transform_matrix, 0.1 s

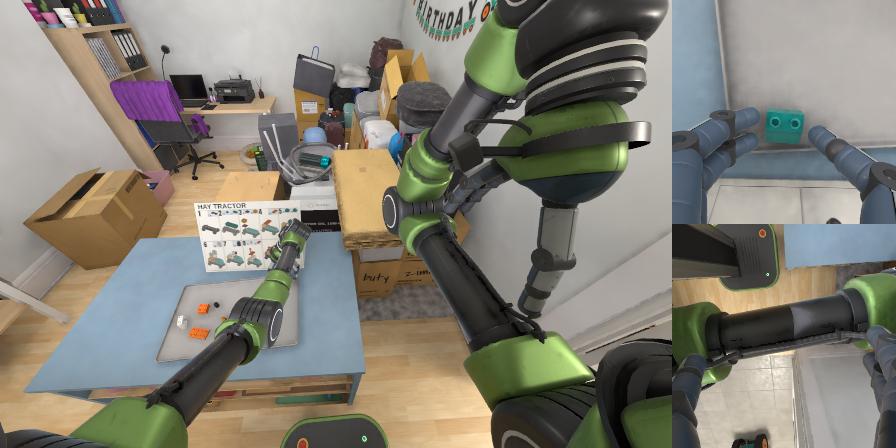R 276 -200 1411, 0 0 -100, 100 0 0, 126, tips 0 -75 146, 12 74 147, -12 74 147. L 639 160 815, -21 2 -98, 8 100 0, 40, tips 0 29 145, 12 -28 147, -12 -28 146. Base. Camera 117 -7 1613, 71 -6 -70, -8 -100 0
right matrix: 0.000 1.000 -0.003 0.276 1.000 0.000 0.000 -0.200 0.000 -0.003 -1.000 1.411; gripper: 0.126; thumb: 0.000 -0.075 0.146; index: 0.012 0.074 0.147; middle: -0.012 0.074 0.147
left matrix: -0.975 0.085 -0.207 0.639 0.083 0.996 0.018 0.160 0.208 0.001 -0.978 0.815; gripper: 0.040; thumb: 0.000 0.029 0.145; index: 0.012 -0.028 0.147; middle: -0.012 -0.028 0.146
base: 0.000 0.000 0.000

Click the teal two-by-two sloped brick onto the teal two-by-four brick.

right matrix: 0.001 1.000 -0.003 0.276 1.000 -0.001 0.000 -0.200 0.000 -0.003 -1.000 1.411
left matrix: -0.975 0.084 -0.204 0.639 0.082 0.996 0.018 0.160 0.205 0.001 -0.979 0.803; gripper: 0.027; thumb: 0.000 0.023 0.145; index: 0.012 -0.023 0.147; middle: -0.012 -0.024 0.146
